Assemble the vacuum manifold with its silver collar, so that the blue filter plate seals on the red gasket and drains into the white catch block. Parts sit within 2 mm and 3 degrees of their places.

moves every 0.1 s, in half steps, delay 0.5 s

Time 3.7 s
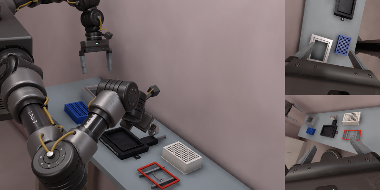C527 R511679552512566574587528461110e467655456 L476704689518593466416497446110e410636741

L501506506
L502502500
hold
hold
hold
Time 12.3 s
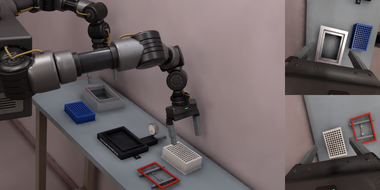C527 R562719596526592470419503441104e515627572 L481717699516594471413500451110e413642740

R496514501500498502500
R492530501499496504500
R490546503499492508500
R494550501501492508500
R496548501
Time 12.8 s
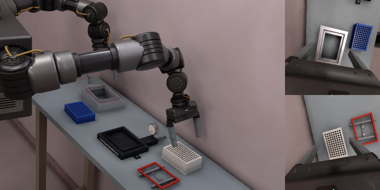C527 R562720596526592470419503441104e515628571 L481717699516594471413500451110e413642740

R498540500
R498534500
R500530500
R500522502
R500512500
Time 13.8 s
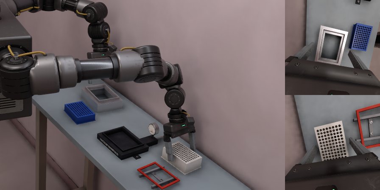C527 R560736597523593472422500437104e516639573 L481717699516594471413500451110e413642740

R500500500500500500460
R500500500500500500460
R500498500500500500460
R500498500500500500460
R500498500500500500490
R500496500500500500490
R500484500500500500490
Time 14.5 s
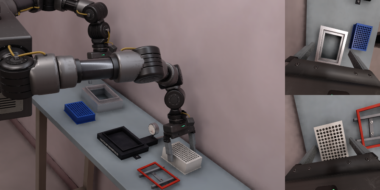C527 R560736597523593472422500437093e516639573 L481717699516594471413500451110e413642740

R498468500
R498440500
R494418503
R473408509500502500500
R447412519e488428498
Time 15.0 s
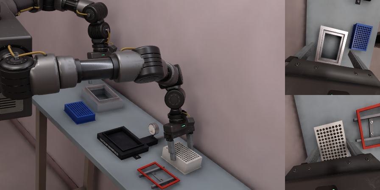C527 R560735597523593472422500437080e516639573 L481717699516594471413500451110e413642740

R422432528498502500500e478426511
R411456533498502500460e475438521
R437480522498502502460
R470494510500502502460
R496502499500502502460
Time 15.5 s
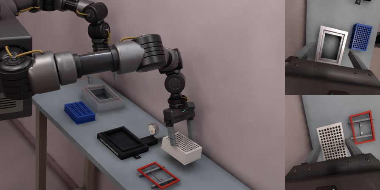C527 R555717598523593472422500438070e515625570 L481717699516594471413500451110e413642739

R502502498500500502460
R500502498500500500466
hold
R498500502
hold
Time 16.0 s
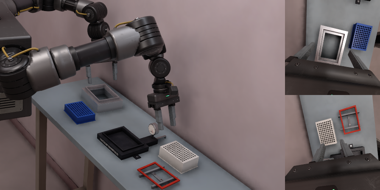C527 R543711603523593471421500439034e512617573 L481717699516594471413500451110e413642740

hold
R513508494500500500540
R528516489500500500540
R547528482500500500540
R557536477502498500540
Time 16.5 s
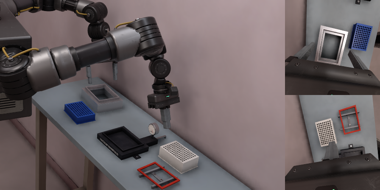C527 R543711603523593471421500439000e512617573 L481717699516594471413500451110e413642740

R555536477502498500540
R545528482502498500540
R526516489500500500540
R511506495500500500540
R502502500500500500530
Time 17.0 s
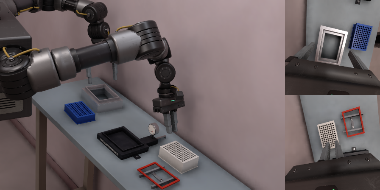C527 R551716600522593471421500438031e513622572 L481717699516594471413500451110e413642740

R500500500
hold
hold
R500514500
R500528500
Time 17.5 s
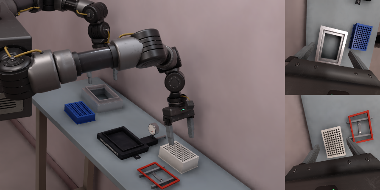C527 R557720598522593472421500438103e515626572 L481717699516594471413500451110e413642740

R498544498
R500546498500500498500
R500546498
R500538500
R498534500
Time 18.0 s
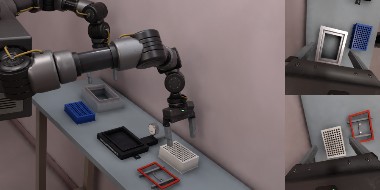C527 R557723597522593472421500438104e515627572 L481717699516594471413500451110e413642740

R500530502
R500522500
R500510500e502518498
hold
hold
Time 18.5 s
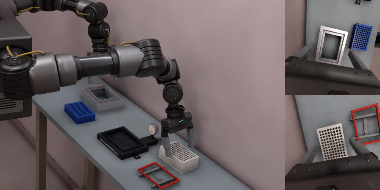C527 R557733597523593472421500438104e515635573 L481717699516594471413500451110e413642740

R500500500
hold
hold
R500500500500500500460
R500500500500500500460
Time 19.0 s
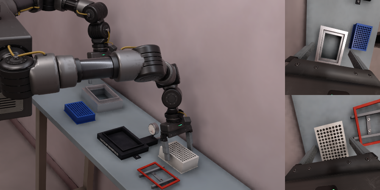C527 R557736597523593472421500438104e516638573 L481717699516594471413500451110e413642740

R500500500500500500460
R498500500500500500460
R498500500500500500460
R500500498500500500490
R500490498500500500490
R500474498500500500490
R498446502
